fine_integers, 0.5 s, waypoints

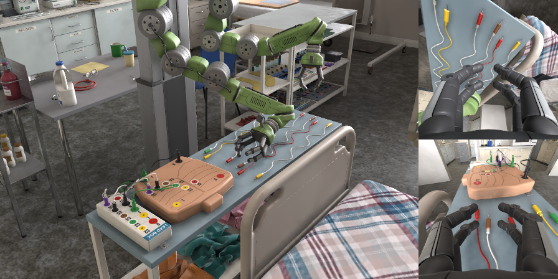R 496 -171 52, -6 -94 -34, -100 7 0, 35, tips 18 -25 147, 18 26 146, -18 26 146, -18 -26 146. L 485 292 168, 15 -31 -94, 90 43 0, 17, tips 18 17 147, 18 -16 147, -18 -17 146, -18 17 147. Base. Camera 1345 -1235 855, -61 63 -48, 73 68 -3
49646,-17053,5151,14033,-14953,9831,3533,1844,-2531,14659,1842,2602,14637,-1842,2572,14625,-1842,-2624,14633,48542,29211,16819,15126,23956,-2713,1704,1842,1658,14656,1842,-1645,14680,-1842,-1664,14640,-1842,1706,14664,0,0,0

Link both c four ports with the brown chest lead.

49695,-18188,2669,13803,-15145,9716,1263,1844,-1311,14448,1842,1000,14389,-1842,981,14378,-1842,-1022,14385,48586,29192,16801,15131,23962,-2707,1679,1842,1652,14655,1842,-1631,14611,-1842,-1682,14621,-1842,1699,14675,-12,-23,0
